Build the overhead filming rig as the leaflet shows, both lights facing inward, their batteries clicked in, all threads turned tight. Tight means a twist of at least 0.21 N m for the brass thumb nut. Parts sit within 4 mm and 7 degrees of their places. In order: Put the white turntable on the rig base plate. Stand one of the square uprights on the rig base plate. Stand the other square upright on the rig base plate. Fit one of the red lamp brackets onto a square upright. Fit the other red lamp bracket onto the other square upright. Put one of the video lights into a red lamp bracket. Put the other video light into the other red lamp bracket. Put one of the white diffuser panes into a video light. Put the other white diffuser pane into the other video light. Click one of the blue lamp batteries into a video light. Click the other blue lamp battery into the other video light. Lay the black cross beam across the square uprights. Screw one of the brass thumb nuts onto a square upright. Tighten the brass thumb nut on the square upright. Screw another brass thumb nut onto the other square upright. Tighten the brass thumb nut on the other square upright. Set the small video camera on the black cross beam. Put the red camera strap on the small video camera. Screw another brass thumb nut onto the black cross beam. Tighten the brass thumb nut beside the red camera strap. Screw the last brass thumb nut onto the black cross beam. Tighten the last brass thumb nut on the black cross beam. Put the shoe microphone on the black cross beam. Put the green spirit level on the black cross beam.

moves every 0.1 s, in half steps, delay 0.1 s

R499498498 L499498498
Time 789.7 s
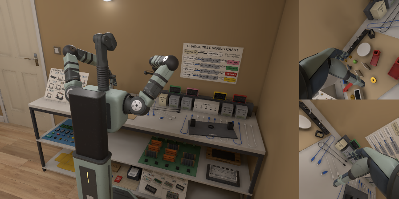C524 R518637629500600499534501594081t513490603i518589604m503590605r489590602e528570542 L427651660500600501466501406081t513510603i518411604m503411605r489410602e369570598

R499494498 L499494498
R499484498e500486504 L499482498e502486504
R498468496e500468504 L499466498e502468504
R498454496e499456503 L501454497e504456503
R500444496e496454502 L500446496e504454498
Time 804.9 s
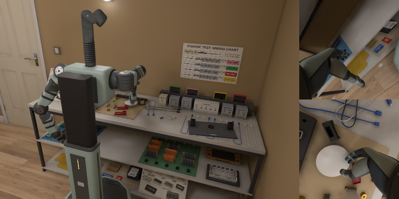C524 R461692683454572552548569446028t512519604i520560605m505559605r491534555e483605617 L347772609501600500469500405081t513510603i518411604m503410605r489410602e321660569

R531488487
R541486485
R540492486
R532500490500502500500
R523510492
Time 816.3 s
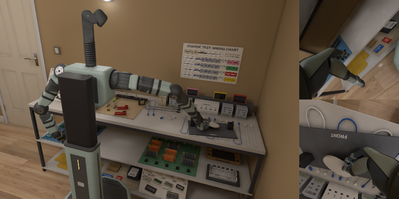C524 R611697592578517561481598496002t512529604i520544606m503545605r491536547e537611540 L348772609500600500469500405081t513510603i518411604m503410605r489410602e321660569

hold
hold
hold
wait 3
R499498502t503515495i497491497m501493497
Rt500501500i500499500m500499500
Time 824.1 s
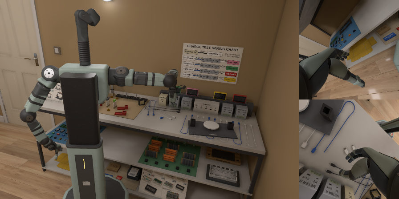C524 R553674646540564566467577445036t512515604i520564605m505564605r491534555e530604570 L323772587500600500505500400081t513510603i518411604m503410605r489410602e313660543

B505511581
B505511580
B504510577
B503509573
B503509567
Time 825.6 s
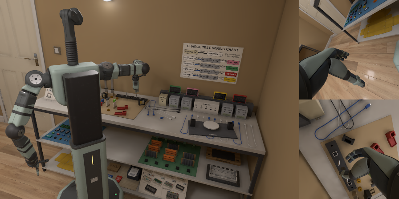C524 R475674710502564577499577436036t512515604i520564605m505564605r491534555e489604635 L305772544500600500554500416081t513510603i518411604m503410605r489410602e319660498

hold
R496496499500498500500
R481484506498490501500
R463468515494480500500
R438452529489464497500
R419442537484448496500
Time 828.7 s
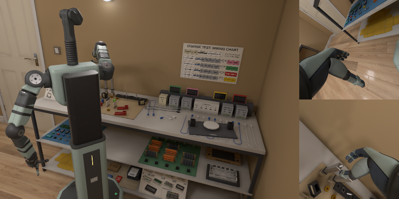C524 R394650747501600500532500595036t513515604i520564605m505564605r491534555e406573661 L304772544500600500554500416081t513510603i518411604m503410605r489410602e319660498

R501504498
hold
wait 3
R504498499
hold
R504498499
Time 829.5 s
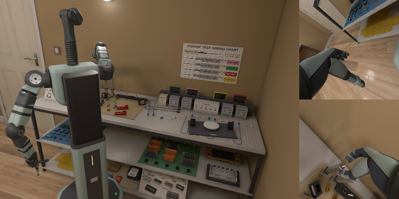C524 R393652747500600500532500595036t513515604i520564605m505564605r491534555e406574661 L304772544500600500554500416081t513510603i518411604m503410605r489410602e319660498

hold
hold
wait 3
R506514500502500499500
R509530502
R509540502
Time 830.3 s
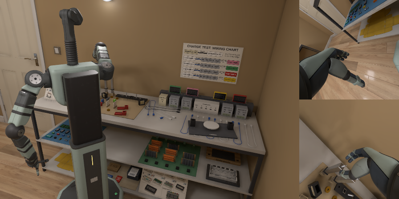C524 R394653747501600500532500595036t513515604i520564605m505564605r491534555e406575662 L304772544500600500554500416081t513510603i518411604m503410605r489410602e319660498

R506540500500498500500
R504536499
R503530497
R501516498
hold
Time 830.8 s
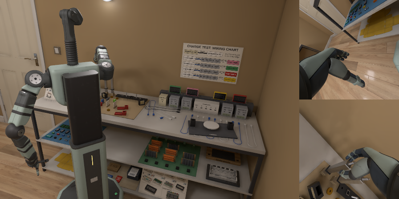C524 R395663748501600500531500595036t513515604i520564605m505564605r491534555e406581664 L304772544500600500554500416081t513510603i518411604m503410605r489410602e319660498

hold
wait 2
Rt500502500i500499500m500498500
Rt500506500i500495500m500495500
Rt500509500i500492500m500492500
Rt500511500i500490500m500490500
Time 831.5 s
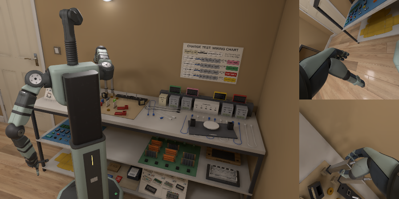C524 R395664748501600500531500595029t513519604i520561605m505561605r491534555e406581664 L304772544500600500554500416081t513510603i518411604m503410605r489410602e319660498

Rt500506500i500490500m500495500
Rt500503500i499496500m500495500
Rt500503499i499500500m500498499
Rt501509497i499498499m500496498r500500498
Rt502514495i499495498m500494497
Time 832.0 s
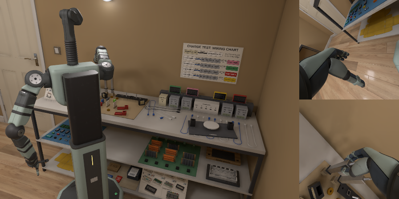C524 R395664748501600500531500595017t512524605i520554606m505554606r491534555e406581664 L304772544500600500554500416081t513510603i518411604m503410605r489410602e319660498

Ri499494498m500493497r500500497
Rt501513496i499493498m500492497
Rr500500498
Rr500500498
Rr500500498
hold
R501494498r500501498
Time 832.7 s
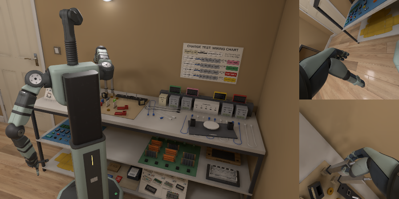C524 R395664748501600500531500595015t513526604i520554605m505553605r492534550e406581664 L304772544500600500554500416081t513510603i518411604m503410605r489410602e319660498

R501478498
R501460498
R501448496t500513496r500501498
R503444491
R506446471
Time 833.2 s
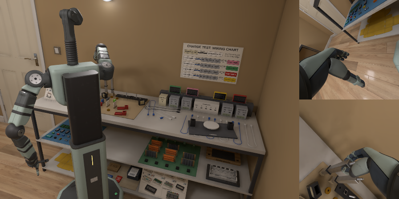C524 R395656747501600500531499595015t513526604i520554605m506553605r491535548e407577662 L304772544500600500554500416081t513510603i518411604m503410605r489410602e319660498

R511450447
R519458417
R523466397
R521478408500500500500
R513486433
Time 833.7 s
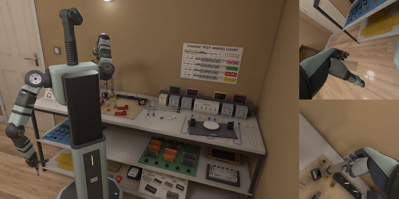C524 R399645729501600501531499595015t513526604i520554605m506553605r491536547e414557654 L304772544500600500554500416081t513510603i518411604m503410605r489410602e319660498

R507494467
hold
hold
hold
B500500499
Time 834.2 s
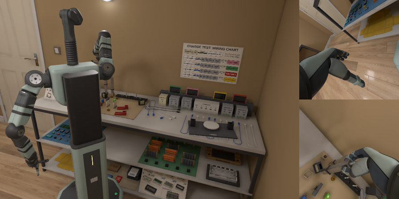C524 R400644723501600500531499595015t513526604i520554605m506553605r491536547e417551650 L304772544500600500554500416081t513510603i518411604m503410605r489410602e319660498

B500500489
B500500472
B499501455
B499501445
R503498497 B499501443
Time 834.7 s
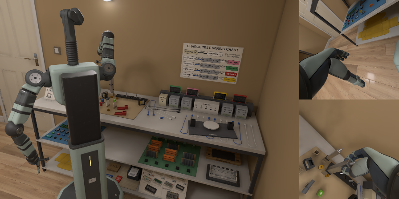C524 R416644721501600500540499592015t513526604i520554605m506553605r491536547e424551648 L304772552500600500546500411081t513510603i518411604m503410605r489410602e315660503

B500501451
B500501465
B500500484
hold
hold
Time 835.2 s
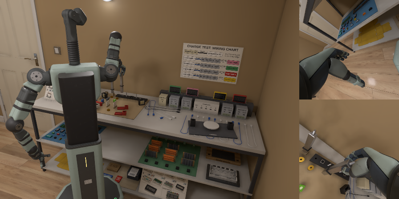C524 R438644717501600500551499586015t512526604i520554605m506553605r491536547e438551642 L305772563500600500534500406081t513510603i518411604m503410605r489410602e308660515

hold
hold
R517498481500502500500
R536500462500506500500
R563500441500512500500
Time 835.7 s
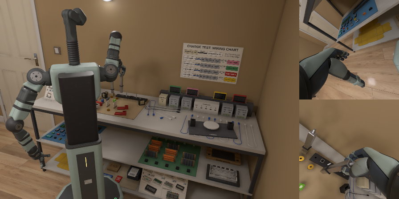C524 R439644714501600500552500585015t512526604i520554605m506553605r491536547e438551641 L305772563500600500534500406081t513510603i518411604m503410605r489410602e309660515

R586498429500518500500
R600496425501520502500
R605494430500522500500
R609494432500524500500
R610492434500526500500
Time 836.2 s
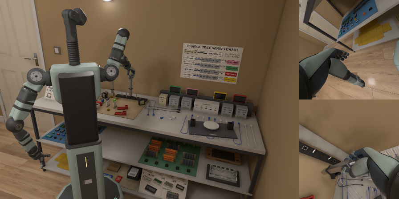C524 R463644697501600500566499575015t512526604i520554605m506553605r491536547e453545632 L305772563500600500534500406081t513510603i518411604m503410605r489410602e309660515

R609492437500526500500
R609490437500526500500e540490457
R608490435498526501500e506482467
R610490434498526501500e478478480
R607488433499524498500e467482494
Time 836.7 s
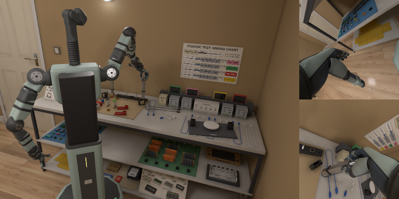C524 R493642680500600500582500558015t512526604i520554605m506553605r491536547e464541621 L305772563500600500534500406081t513510603i518411604m503410605r489410602e308660515

R603488431499524498500e468490504
R604488428502524499500e472498516
R605488425502524499500e480508525
R603488422500524500500e493516532
R600490421500522500500e509522529
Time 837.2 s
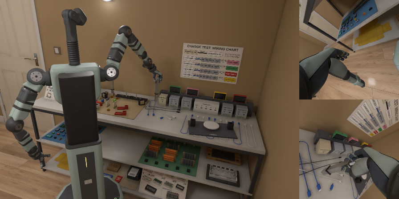C524 R520639661500600500592500538015t512526604i520554605m506553605r491536547e457539623 L305772563500600500534500406081t513510603i518411604m503410605r489410602e308660515

R597490420500522500500e526526522
R596492418500522500500e545522502
R596494414502522499500e554524497
R595496412502520499500e559528494
R592496411500520500500e560536496
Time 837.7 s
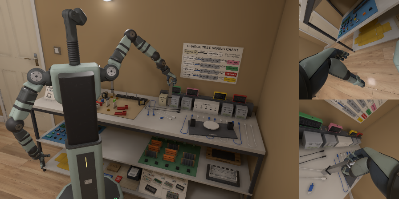C524 R546637640500600501598500519015t512526604i520554605m506553605r491536547e465545626 L305772563500600500534500406081t513510603i518411604m503410605r489410602e308660515

R591498412500520500500e562536488
R588502412499520498500e566544486
R588506412499520498500e568554487
R584512416500520500500e569562484
R578516422502518499500e566564479
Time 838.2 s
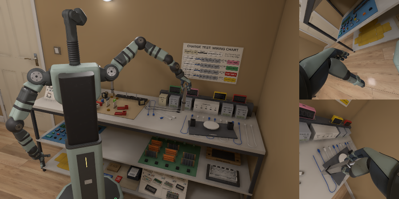C524 R571638617500600500600500501015t512526604i520554605m506553605r491536547e482557624 L305772563500600500534500406081t513510603i518411604m503410605r489410602e308660515

R563520437502514499500e556560478
R547522453499510498500e545556482
R532524471e532544484
R521524481e524538489
R510522490502500499500e518532495
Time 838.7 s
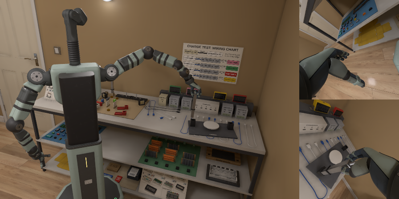C524 R585645604500600500600500491015t512526604i520554605m506553605r491536547e496571619 L305772563500600500534500406081t513510603i518411604m503410605r489410602e308660515

R504520495e511524499
R499512498
hold
R497498499
hold
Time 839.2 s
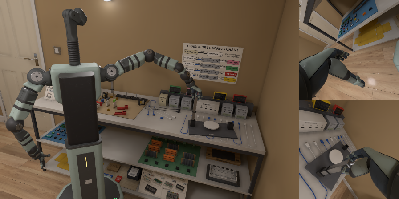C524 R586649603500600501600500491015t512526604i520554605m506553605r491536547e498576618 L305772563500600500534500406081t513510603i518411604m503410605r489410602e308660515

hold
hold
hold
hold
hold
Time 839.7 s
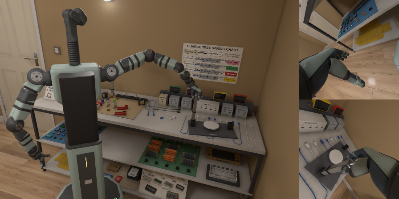C524 R586649603500600501600500491015t512526604i520554605m506553605r491536547e498576618 L305772563500600500534500406081t513510603i518411604m503410605r489410602e308660515

hold
R496496500
hold
R496496500
hold
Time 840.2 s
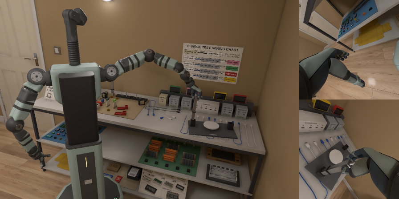C524 R586649603500600501600500491015t512526604i520554605m506553605r491536547e498576618 L305772563500600500534500406081t513510603i518411604m503410605r489410602e308660515

hold
R502502499
R506506499
R505508497
R501508497
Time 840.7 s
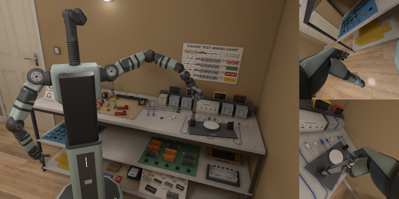C524 R587649603500600501600500491015t512526604i520554605m506553605r491536547e498577618 L305772563500600500534500406081t513510603i518411604m503410605r489410602e308660515

R497508499
hold
hold
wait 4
R497494499
R497484499
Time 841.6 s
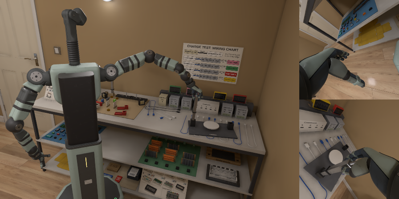C524 R587650603501600501600499491015t512526604i520554605m506553605r491536547e499578617 L305772563500600500534500406081t513510603i518411604m503410605r489410602e308660515

R499484498
hold
hold
hold
hold
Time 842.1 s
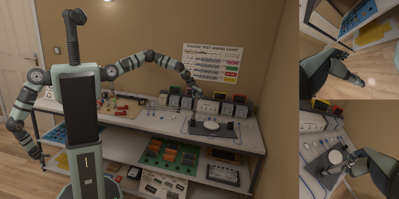C524 R587648603500600501600500491015t512526604i520554605m506553605r491536547e498576617 L305772563500600500534500406081t513510603i518411604m503410605r489410602e308660515

hold
hold
R498504501
R497512502
R498514501
R498510501
